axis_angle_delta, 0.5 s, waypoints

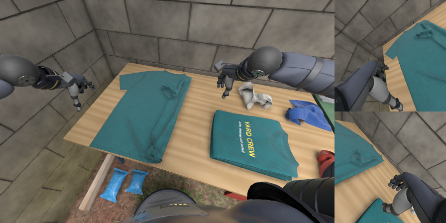R 487 -316 1013, 0 0 -100, 98 -19 0, 50, tips 15 14 124, 21 80 125, 4 79 125, -12 80 122, -28 82 109. L 541 248 1013, 0 0 -100, -96 28 0, 72, tips 15 12 123, 15 -106 124, 6 -43 75, -10 -40 66, -22 -39 60. Base. Head -10 52. Camera 124 -13 1388, 61 -11 -79, -17 -99 0

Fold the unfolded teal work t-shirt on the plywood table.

right position: 0.0 0.0 0.0; gripper: 7.0; thumb: 0.0 -2.7 -0.2; index: -0.6 2.6 -0.2; middle: 0.2 -3.6 -4.9; ring: 0.2 -4.1 -5.1; little: 0.6 -4.4 -4.8
left position: 0.0 0.0 0.0; gripper: 7.2; thumb: 0.0 0.0 0.0; index: 0.0 0.0 0.0; middle: 0.0 0.0 0.0; ring: 0.0 0.0 0.0; little: 0.0 0.0 0.0
base: 0.0 0.0 0.0
